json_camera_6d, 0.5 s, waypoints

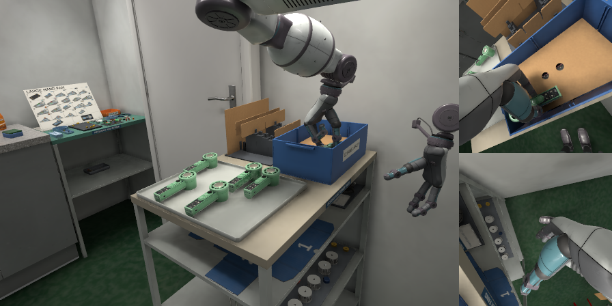R 533 124 901, -77 63 10, 64 75 17, 119, tips 21 -14 152, 30 130 154, 6 130 155. L 331 -25 968, 33 94 -2, 70 -26 -66, 10, tips 22 -38 153, 24 -80 155, 9 -56 78. Base. Camera 1237, -7 -94 -33
{"right": {"position": [0.533, 0.124, 0.901], "rotation": [-0.028, -0.198, 0.980, 0.636, 0.752, 0.171], "gripper": 0.119, "thumb": [0.021, -0.014, 0.152], "index": [0.030, 0.130, 0.154], "middle": [0.006, 0.130, 0.155]}, "left": {"position": [0.331, -0.025, 0.968], "rotation": [0.626, -0.207, 0.752, 0.705, -0.261, -0.659], "gripper": 0.010, "thumb": [0.022, -0.038, 0.153], "index": [0.024, -0.080, 0.155], "middle": [0.009, -0.056, 0.078]}, "base": [0.000, 0.000, 0.000]}

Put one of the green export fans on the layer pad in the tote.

{"right": {"position": [0.533, 0.123, 0.901], "rotation": [-0.028, -0.198, 0.980, 0.636, 0.753, 0.171], "gripper": 0.119, "thumb": [0.021, -0.014, 0.152], "index": [0.030, 0.130, 0.154], "middle": [0.006, 0.130, 0.155]}, "left": {"position": [0.332, -0.025, 0.968], "rotation": [0.626, -0.206, 0.752, 0.705, -0.261, -0.659], "gripper": 0.013, "thumb": [0.022, -0.035, 0.153], "index": [0.024, -0.083, 0.155], "middle": [0.009, -0.056, 0.078]}, "base": [0.000, 0.000, 0.000]}
